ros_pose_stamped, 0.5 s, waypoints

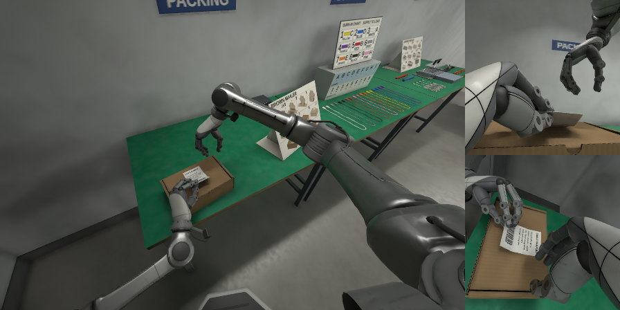R 638 1 976, -10 -15 -98, -8 99 -14, 32, tips 15 26 134, 25 75 135, 6 75 135, -11 75 131. L 530 82 914, 87 -36 -34, -48 -44 -76, 0, tips 17 -42 134, 25 -53 135, 6 -56 135, -12 -55 130. Base. Head -8 45. Camera 137 -10 1449, 70 -10 -71, -14 -99 0
right_pose: {position: {x: 0.6378, y: 0.0012, z: 0.9756}, orientation: {x: 0.039, y: -0.995, z: 0.072, w: 0.051}}
right_gripper: {position: 0.0323}
right_thumb: {thumb_x: 0.0146, thumb_y: 0.0264, thumb_z: 0.1336}
right_index: {index_x: 0.0249, index_y: 0.0748, index_z: 0.1352}
right_middle: {middle_x: 0.0063, middle_y: 0.0749, middle_z: 0.1348}
right_ring: {ring_x: -0.0115, ring_y: 0.0752, ring_z: 0.1313}
left_pose: {position: {x: 0.5300, y: 0.0818, z: 0.9141}, orientation: {x: -0.644, y: 0.504, z: -0.554, w: 0.155}}
left_gripper: {position: 0.0000}
left_thumb: {thumb_x: 0.0172, thumb_y: -0.0421, thumb_z: 0.1339}
left_index: {index_x: 0.0254, index_y: -0.0532, index_z: 0.1354}
left_middle: {middle_x: 0.0064, middle_y: -0.0562, middle_z: 0.1353}
left_ring: {ring_x: -0.0118, ring_y: -0.0553, ring_z: 0.1302}
base: {forward: 0.0000, left: 0.0000, turn_left: 0.000}
head: {pan: -0.141, tilt: 0.784}

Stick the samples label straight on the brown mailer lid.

right_pose: {position: {x: 0.6009, y: 0.0680, z: 0.9456}, orientation: {x: 0.058, y: -0.995, z: 0.072, w: 0.047}}
right_gripper: {position: 0.0319}
right_thumb: {thumb_x: 0.0146, thumb_y: 0.0270, thumb_z: 0.1336}
right_index: {index_x: 0.0249, index_y: 0.0749, index_z: 0.1352}
right_middle: {middle_x: 0.0063, middle_y: 0.0743, middle_z: 0.1348}
right_ring: {ring_x: -0.0110, ring_y: 0.0756, ring_z: 0.1313}
left_pose: {position: {x: 0.5296, y: 0.0820, z: 0.9146}, orientation: {x: -0.644, y: 0.505, z: -0.554, w: 0.155}}
left_thumb: {thumb_x: 0.0122, thumb_y: -0.0529, thumb_z: 0.1296}
left_index: {index_x: 0.0234, index_y: -0.0452, index_z: 0.1325}
left_middle: {middle_x: 0.0062, middle_y: -0.0527, middle_z: 0.1338}
left_ring: {ring_x: -0.0118, ring_y: -0.0555, ring_z: 0.1303}
base: {forward: 0.0001, left: 0.0000, turn_left: 0.000}
head: {pan: -0.140, tilt: 0.784}
